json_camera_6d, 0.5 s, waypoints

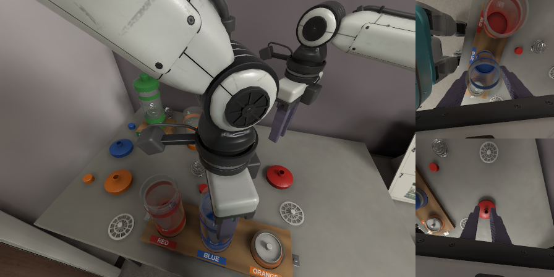R 193 -12 483, 0 70 71, 74 -48 47, 24. L 21 136 336, 0 70 71, -16 -70 69, 75. Base. Head 3 45. Camera 512, 0 -70 -71
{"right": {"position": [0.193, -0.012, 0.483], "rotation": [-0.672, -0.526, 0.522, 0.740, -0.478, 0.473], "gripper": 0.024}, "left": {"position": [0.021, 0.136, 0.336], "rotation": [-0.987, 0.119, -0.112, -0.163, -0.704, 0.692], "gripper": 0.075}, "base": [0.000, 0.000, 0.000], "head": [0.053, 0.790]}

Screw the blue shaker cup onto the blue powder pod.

{"right": {"position": [0.193, -0.012, 0.483], "rotation": [-0.672, -0.526, 0.522, 0.740, -0.477, 0.473], "gripper": 0.024}, "left": {"position": [0.021, 0.146, 0.346], "rotation": [-0.987, 0.118, -0.112, -0.163, -0.704, 0.692], "gripper": 0.063}, "base": [0.000, 0.000, 0.000], "head": [0.053, 0.790]}
